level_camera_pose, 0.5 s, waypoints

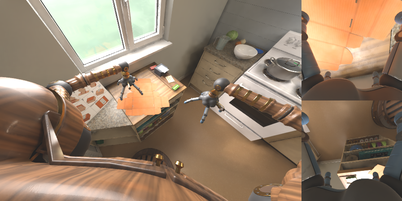R 428 744 410, 0 100 0, -96 0 30, 195, tips 0 -137 159, 138 0 162, 0 138 162, -138 0 162. L -208 784 633, 0 100 0, -44 0 -90, 195, tips 0 137 159, 138 0 162, 0 -138 162, -138 0 162. Base. Camera 860, 0 84 54, 100 0 0
R607686353500600500404500530195t500500500i500500500m500500500r500500500 L448696408500600500456500410195t500500500i500500500m500500500r500500500 B500500500

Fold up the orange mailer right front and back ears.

R607695353i500500499m500500499r500500499 L448705408500600500456500410195
